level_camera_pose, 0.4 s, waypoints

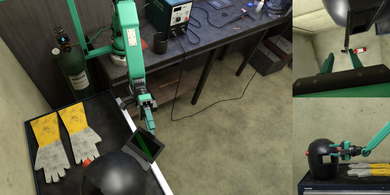R 33 605 298, 24 0 -97, 0 100 0, 44. Camera 854, 2 81 59, 100 -2 0
R508651324524500403500600500044

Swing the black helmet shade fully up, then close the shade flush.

hold
